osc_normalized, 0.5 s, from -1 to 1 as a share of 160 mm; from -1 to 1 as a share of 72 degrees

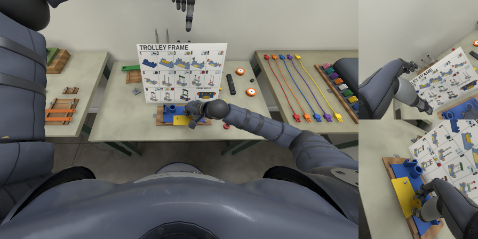R 415 -60 45, 0 0 -100, 79 62 0, 19, tips 14 30 124, 24 63 125, 6 65 125, -10 41 57, -21 41 51. L 556 -26 425, 0 0 -100, -100 0 0, 96, tips 15 12 123, 21 -106 124, 4 -106 125, -13 -107 122, -28 -104 102. Base. Head 0 63. Camera 113 0 613, 45 0 -89, 0 -100 0

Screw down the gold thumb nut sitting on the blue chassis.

[-0.001, 0.000, -0.004, 0.003, 0.002, 0.175, 0.40, -0.008, -0.098, 0.021, 0.008, 0.064, 0.005, 0.001, 0.064, 0.013, 0.009, -0.002, 0.007, 0.000, 0.000, 0.000, 0.000, 0.000, 0.000, 0.000, 0.000, 0.000, -1.00, 0.000, 0.000, 0.000, 0.000, 0.000, 0.000, 0.000, 0.000, 0.000, 0.000, 0.000, 0.000, 0.000, 0.000, 0.000, 0.000, 0.000, 0.000, 0.000, 0.000]
